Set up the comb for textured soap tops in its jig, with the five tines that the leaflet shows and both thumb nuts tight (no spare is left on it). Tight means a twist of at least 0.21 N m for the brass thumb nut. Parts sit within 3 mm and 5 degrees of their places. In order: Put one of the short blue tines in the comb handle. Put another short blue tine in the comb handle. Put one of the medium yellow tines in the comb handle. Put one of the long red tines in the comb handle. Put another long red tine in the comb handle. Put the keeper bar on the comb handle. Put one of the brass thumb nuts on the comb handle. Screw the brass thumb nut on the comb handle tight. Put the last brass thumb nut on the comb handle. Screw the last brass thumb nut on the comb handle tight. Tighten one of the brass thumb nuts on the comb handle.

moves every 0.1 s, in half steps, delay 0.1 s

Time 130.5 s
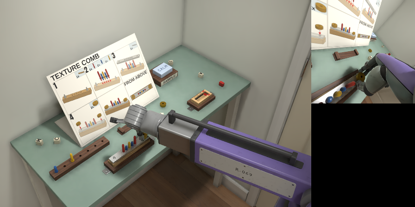C543 R490743469500600500526500596020t514528622i524564623m506564623r492528565l483531557e508690429

R500502500499492498500t500501500i500499500m500499500r500500499l501500500
R500502500499454498500t500499500i500501500m500501500r500500501l500500501
R502502499498412501500r500500501l500500501
R504500499498386501500t500499500i500501500m500501500r499500500
R504498499501380502500i500501500m500501500r500500499
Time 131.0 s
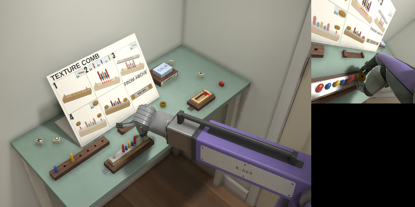C543 R490743469502600499479501598025t514527622i524566623m505567623r492528566l483531557e520691429

R502498499501382502500t500497500i500503500m500502500
R502498501501384504500t500498500i500503500
R503498503499384502500t500499500i500502500
R503498503499382502500t501501500i500503500r500500503l500500505
R501496502499380502500i500501499m501501499
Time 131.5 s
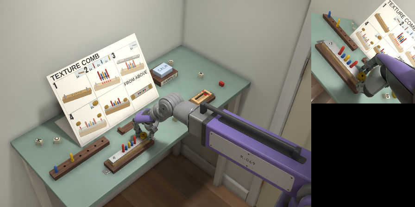C543 R490743469502600501407502537029t514525622i524570624m505569623r492528566l483531558e534690444

R501496502499384504500r499500503
R501496502497420505500r499500503l500500502
R502498499497462503500r500501503l500500502
Ri501496500l500501502
Rr500501502l500501502
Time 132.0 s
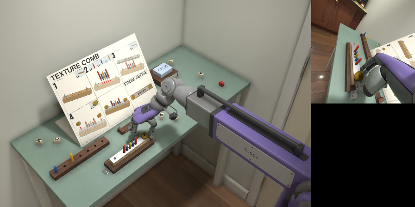C543 R490743470500600501402500482031t514525622i523573623m506570622r492529572l482531564e533691459

Ri501495500l500501503
hold
Ri502494499
hold
Ri502494499
Ri501493499
Ri501493499
hold
Ri501492499
Rt501502499
Rt501497499i502496499m500504500r500501502l500500502
Rt501494499i502499499m500507500r500501503l500501502
Rt501493500i502500500l500501502
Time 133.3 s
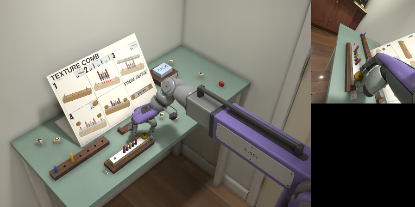C543 R490743470499600501402500483033t515524621i524572623m506572622r492530575l482532567e533691459

Rt500496501i501500500r499501502l500501503
R505492495t500499501i501501500l500500503
R504482493
R504472493499498498500i501500500
R503468495i499502500
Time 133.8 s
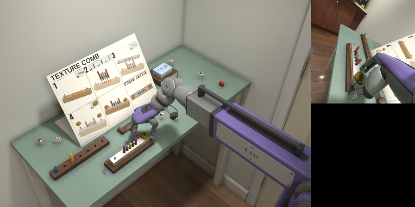C543 R490741469500600501402500482041t515519622i525574623m506576622r491532578l482532570e533688458

R503476497
R504486499498500501500
hold
hold
hold
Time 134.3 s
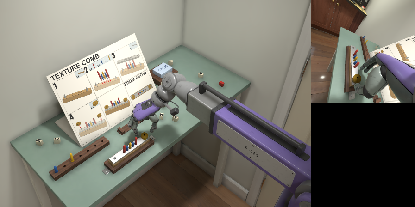C543 R491737469500600500402500481042t515519622i524576623m506576622r491532578l482532570e534686458

Rt500502500m500499501
Rt500506500i500496501m500496501
Rt500509500i500493500m500492500
Rt500511500i500490500m500490500
Rt500510500i500492500m500489500
Rt500504500i500494500m500495500
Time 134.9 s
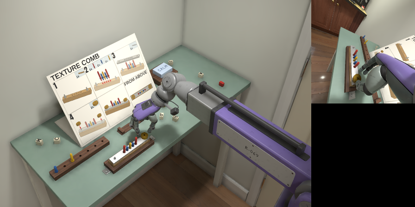C543 R491737469500600500402500481020t515531622i524566623m506565623r491532578l482532570e534686458

Rt500500499i500498500
Rt500507497i499494499m500496498r500499498l501500500
Rt500501500i500498500m500498500r501500500l501500501
Rt500501500i500498500m500498500
Rt501508498i499495499m500495499r500499497l501500498
Rt500499500i500499500m500499500r499500500l500501500
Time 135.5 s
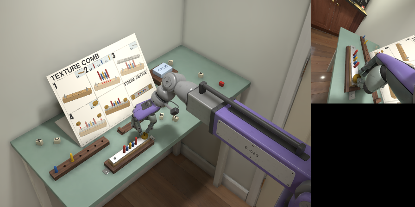C543 R491737469500600500402500481011t515535621i524560622m506561623r492532578l482532570e534686458

Rt499498501i500502500m500502500
Ri501503501m500503501r500500501
hold
hold
R500504500
R499508502
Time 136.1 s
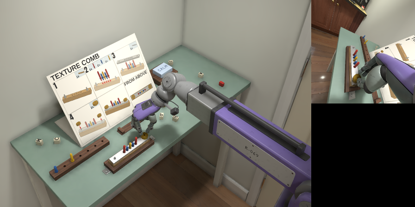C543 R491737469500600500402500481012t515534622i524561623m506561623r491531578l482533570e534686458

R499510502
R501510502
R501510502
R501508502
R501506502
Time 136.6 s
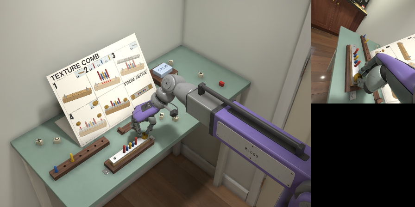C543 R490740469500600500402500481011t514535622i524561623m506561623r491531578l482533570e533688459

hold
hold
R500496500t501499501
R500490500
R502484499
R502484499
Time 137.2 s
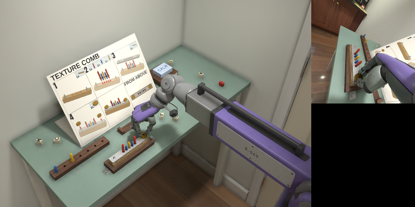C543 R490739469500600500402500481012t515534622i524561623m506561623r491531578l482533570e533687459

R502488499
hold
Rt500500499
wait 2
Rt499497500i500503500m500503500
Rt499494500i500507500m500507500
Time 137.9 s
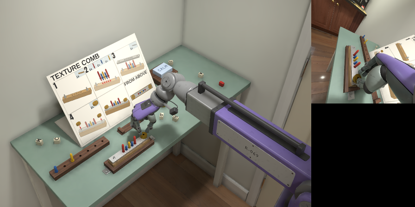C543 R490738469500600500402500481013t515533622i524561623m506562623r491531578l482533570e533686459

Rt500491500i500512501m500509500
Rt500489500i500513500m500510500
Ri500510500m500508500
hold
Ri500502499
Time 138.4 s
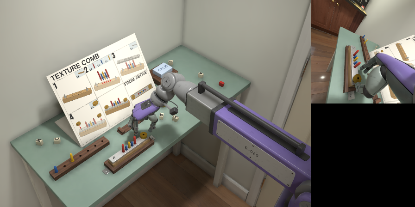C543 R490738469500600500402500481040t515521622i524577624m506575623r491531578l482533570e533686459

Ri500500499
Ri500498499
hold
hold
Ri500499500
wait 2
R502508501
R502518501
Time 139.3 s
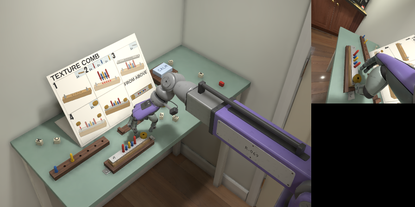C543 R490738469500600500402500481040t515520622i524575623m506576623r491531578l482533570e533687459

R502524501
R502522499
R502514499
hold
hold
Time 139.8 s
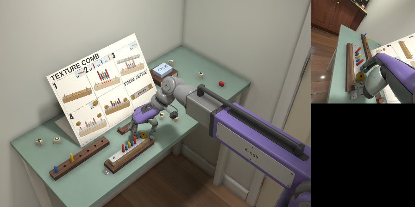C543 R490743469500600500402500482040t515520622i524575623m506576623r491531578l482533570e533690459

hold
Rt500503500i500497500m500496500
Rt500504500i500495500m500495500
Rt500504500m500495500
Rt500504500i500496500m500495500
Rt500504500i500496500m500495500
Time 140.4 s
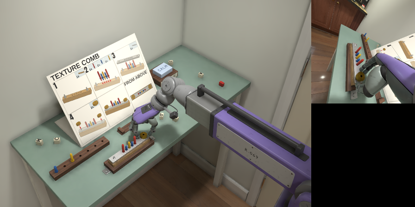C543 R490743469500600500402500481030t515524622i524570623m506569623r491531578l482533570e533690459

Rt500504500i500496500m500495500
Rt500504500i500495500m500495500
Rt500504500i500495500m500495500
Rt500501500i500499500m500499500
Rt501512496i499494498m499493497r500500497l501499499
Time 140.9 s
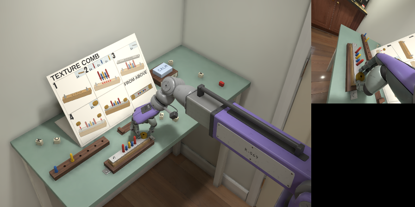C543 R490742469500600500402500481023t515528622i524566623m507565624r491531578l482533570e533690459

Rt503524490i498488496m499487494r500499496l501499497
Rt504531486i497483495m499483492r500499496l502499496
R502498499500508500500r500499496l502499496
R502498499500526500500i497483495r500499496l502499496
R502498499500540500500r500499496l501499496
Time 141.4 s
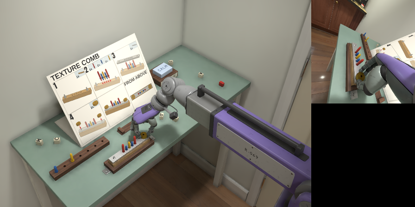C543 R490743469500600500401500488019t515530621i524565623m506563623r492530573l484531564e534690458

R502498499500544500500r500499496l501499496
R502498499500544500500t504530486r500499496l500500497
R502498499502546499500r500499496l500500497
R502498499502546499500r500499496
R500498500502546499500r500500496l500501498
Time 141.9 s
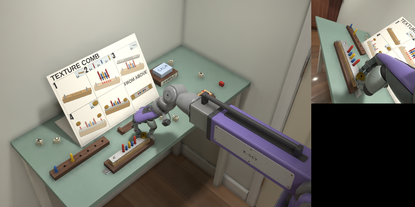C543 R491743469501600499403501526019t515530621i523565623m506563623r492528568l483530559e535690448

R500498500500546500500
R502498499500544500500r500500497
R502498499500544500500
R502498499502546499500r500500497
R502498499502546499500
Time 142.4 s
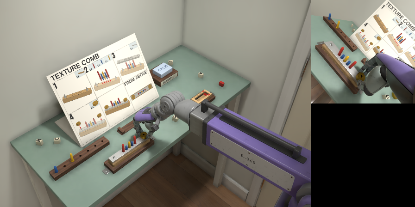C543 R490743469500600499420501560019t513530621i524564623m506564623r492528565l483531557e533690439

R500498500502546499500
R501498502500546500500
R502498501500546500500
R502498501500536500500
R502498499500520500500t509530486m500483492
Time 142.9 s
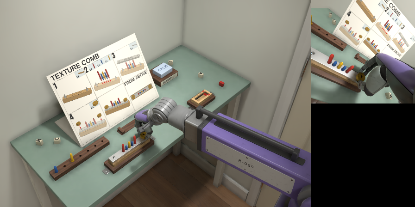C543 R490743469500600499447501585018t510530621i524564623m506564623r492528564l483531557e528690433

hold
hold
Rt510530485
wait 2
R500498500500508500500t511530486
R500498500500518500500
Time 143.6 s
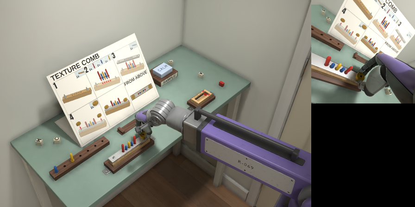C543 R491743469500600499452501587019t512530621i524564623m508563623r492528564l483531557e527690432

R500498500500522500500
R500498500500522500500
R502498499500522500500t512531485
R500498500500524500500
R500498500500524500500
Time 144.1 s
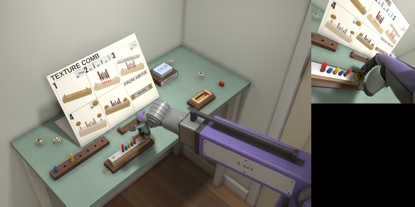C543 R491743469500600499466501594018t512530621i524564623m508563622r492528564l483531557e524690430

R499498498500524500500
R499498498500522500500t514531485i497483495
R500498500500522500500
hold
hold
